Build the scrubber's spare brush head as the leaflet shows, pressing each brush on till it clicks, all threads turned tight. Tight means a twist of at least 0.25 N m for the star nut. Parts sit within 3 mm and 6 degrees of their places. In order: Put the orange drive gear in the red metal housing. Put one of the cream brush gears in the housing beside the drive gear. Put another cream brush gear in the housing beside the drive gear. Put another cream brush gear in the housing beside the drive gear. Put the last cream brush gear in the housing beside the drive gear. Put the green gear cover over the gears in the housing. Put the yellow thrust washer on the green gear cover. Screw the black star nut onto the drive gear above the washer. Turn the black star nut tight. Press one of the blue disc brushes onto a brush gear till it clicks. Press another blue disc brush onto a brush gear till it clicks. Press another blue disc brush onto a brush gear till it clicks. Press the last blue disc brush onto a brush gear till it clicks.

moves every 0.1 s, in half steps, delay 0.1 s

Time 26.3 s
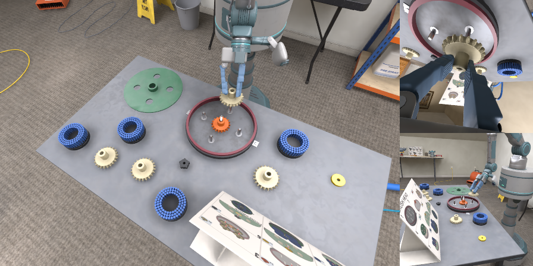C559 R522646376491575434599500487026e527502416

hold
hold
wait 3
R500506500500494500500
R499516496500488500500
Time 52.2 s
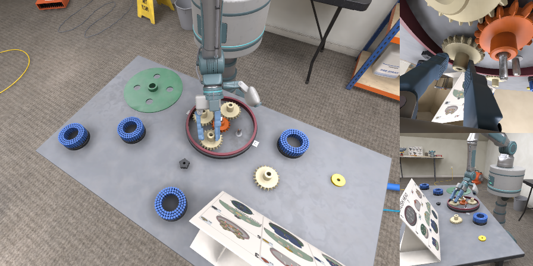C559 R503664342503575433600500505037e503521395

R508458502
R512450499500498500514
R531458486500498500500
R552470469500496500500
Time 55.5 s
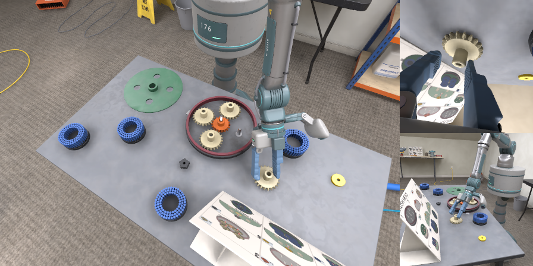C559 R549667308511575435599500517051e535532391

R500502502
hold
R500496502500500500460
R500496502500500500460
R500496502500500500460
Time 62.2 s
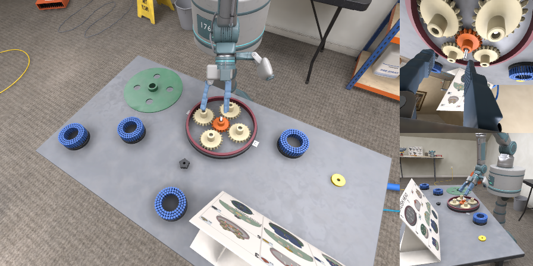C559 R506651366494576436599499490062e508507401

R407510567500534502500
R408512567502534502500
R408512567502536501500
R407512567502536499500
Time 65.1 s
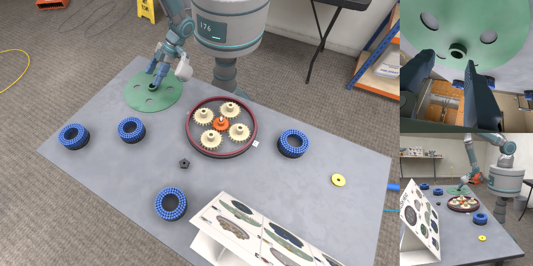C559 R441664409449579465557500418062e460521414

R483534489
R492524494
R498512499
hold
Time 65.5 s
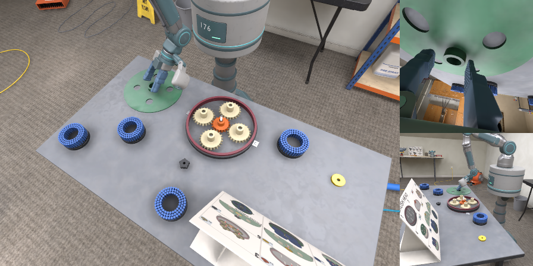C559 R438670407449579465557500418062e458527413

hold
R502496501500500500460
R502498501500500500460
R502498501500500500460
R502498501500500500460
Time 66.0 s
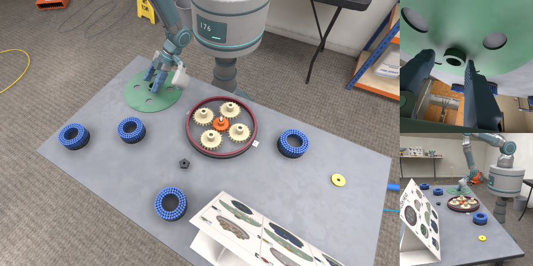C559 R438670407449579465557500418052e458527413

R502496501500500500460
R502496501500500500490
R502496501500500500490
R502496501500500500490
hold
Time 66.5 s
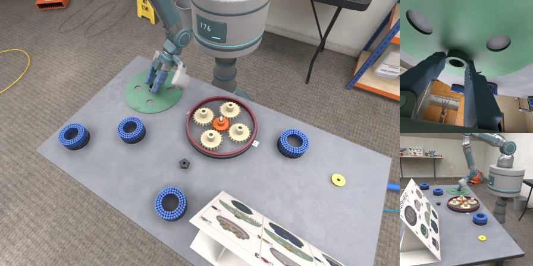C559 R438670407449579465557500418042e458527413

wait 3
R502484501
R504468501499498502500
R517446492499492502500
R535432480500486500500
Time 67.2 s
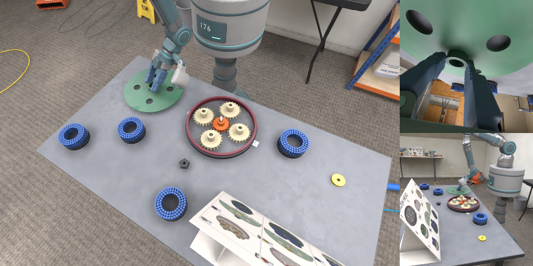C559 R439667407450579464558500418042e460521415

R561436462500474500500
R584450448502464501500
R594462441502458501500
R597466439500456500500
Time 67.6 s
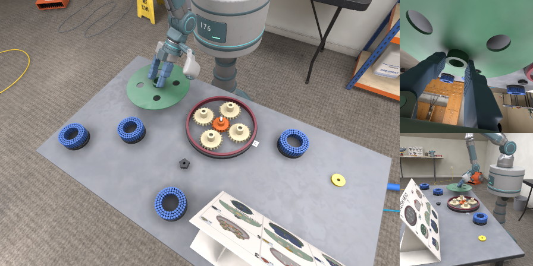C559 R452655398458579455573501432042e473510412

R599470440499456498500
R598470441500454500500
R600472441500454500500
R600472441498456501500
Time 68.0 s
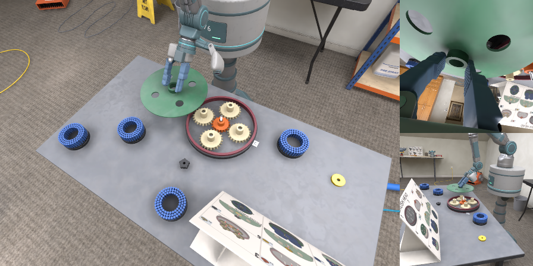C559 R473649385474579444591501459042e487503410

R599476440497458499500
R599478440499458498500
R599486440500456500500
R600492442500458500500
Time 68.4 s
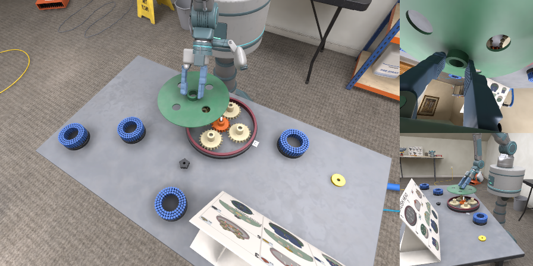C559 R491645374490579439599500484042e496499409

R592498445500462500500
R578504454500468500500
R554520470498478500500
R533534482498488500500
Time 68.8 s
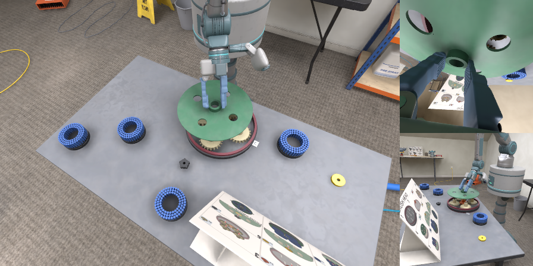C559 R510646362507579439599501512042e507499407

R513538492
R502530498500498500500
R497516504
hold
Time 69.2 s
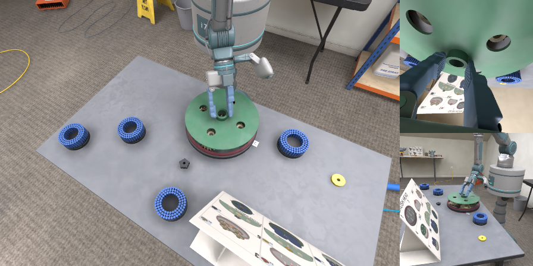C559 R515654359510579440598500518042e508508401

hold
hold
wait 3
R497494504
hold
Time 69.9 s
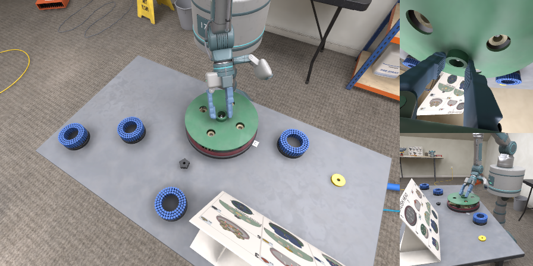C559 R514654360510579440598500517042e508508401

hold
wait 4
R502504502498500500500
R502514502498500498500
R502526502
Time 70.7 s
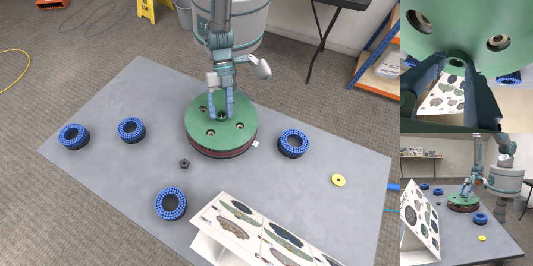C559 R514655360511579439598500517042e508510400

R500530502
R500526502
R499518504
hold
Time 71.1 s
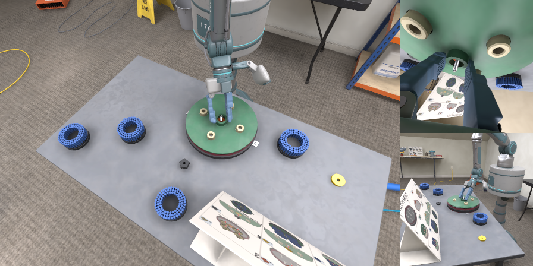C559 R515661359511579439598499517042e507516396

hold
hold
R500498502500502500510
R500498502500500500509
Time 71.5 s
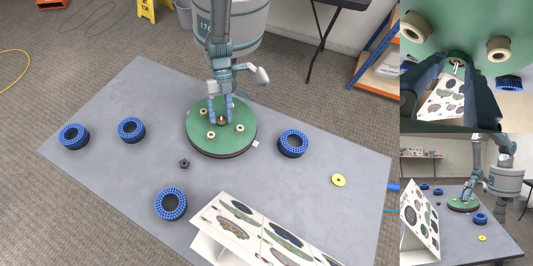C559 R514662360511579439598500517042e507516396

hold
R500498502
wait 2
R504484503
R508470503
